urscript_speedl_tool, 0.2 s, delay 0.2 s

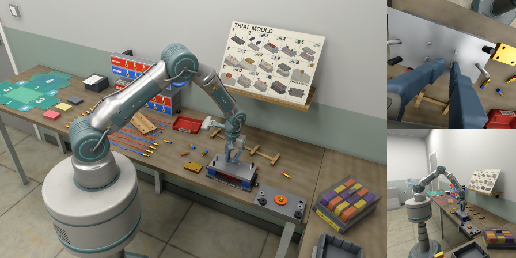R 186 979 1078, -1 100 1, -90 -1 44, 15. Camera 1059, 1 60 80, 100 -2 0

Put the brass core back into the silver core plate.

speedl(in_tool([0.017, 0.031, -0.090, 0.06, 0.01, 0.55]), a=5)
rq_move(99)
